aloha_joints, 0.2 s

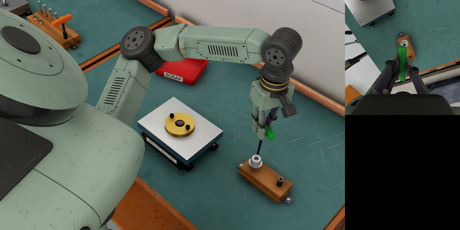R joints -16 109 68 100 65 107 36, 577 -279 219, -1 0 -100, 79 -61 -1, 14. Torso joints 574. Base. Camera -151 -450 1006, 60 36 -72, 51 -86 -1
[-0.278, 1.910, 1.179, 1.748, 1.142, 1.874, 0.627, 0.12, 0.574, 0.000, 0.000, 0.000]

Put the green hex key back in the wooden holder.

[-0.186, 1.901, 1.196, 1.689, 1.175, 1.883, 1.059, 0.00, 0.575, 0.000, 0.000, 0.000]
